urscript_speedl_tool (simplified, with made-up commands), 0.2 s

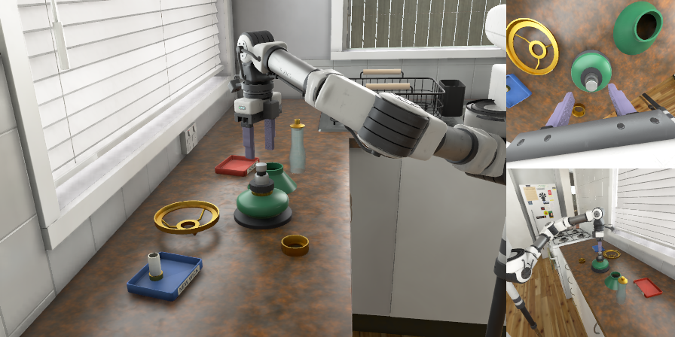R 1 344 1020, 0 100 0, 62 0 79, 63. Base. Camera 513, -1 36 93, 100 4 0

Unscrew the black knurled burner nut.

speedl(in_tool([-0.003, 0.003, 0.050, 0.00, 0.00, 0.04]), a=5)
rq_move(109)
set_base([0.000, 0.000, 0.00])
